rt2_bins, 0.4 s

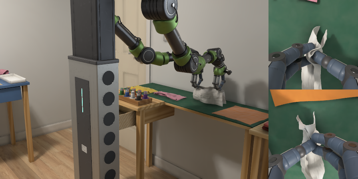R 750 -101 901, 2 0 -100, -100 3 -2, 0, tips 0 -5 140, 12 6 142, -12 3 144. L 753 75 882, 2 0 -100, 100 2 2, 0, tips 0 6 140, 12 -6 145, -12 -7 144. Base. Camera -815 -1128 1337, 62 74 -24, 77 -64 0

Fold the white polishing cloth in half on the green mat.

0 111 128 113 128 114 128 255 128 128 128 128 128 128 128 128 128 115 128 115 128 114 128 255 128 128 128 128 128 128 128 128 128 128 128 128
